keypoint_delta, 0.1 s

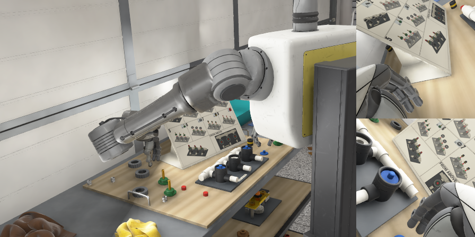R 335 676 1684, 0 100 0, -97 0 25, 28, tips 15 29 134, 26 73 136, 7 73 136, -11 43 71. L -149 651 1514, 0 100 0, -32 0 -95, 39, tips 14 -23 134, 26 -78 135, 6 -79 135, -11 -43 71. Base. Camera 741, -2 30 95, 100 7 0

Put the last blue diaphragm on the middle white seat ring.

R500500500504500499496500501t500500500i500500500m500500500r500500500 L443507495499500496498500506t500500500i500500500m500500500r500500500 B500500500
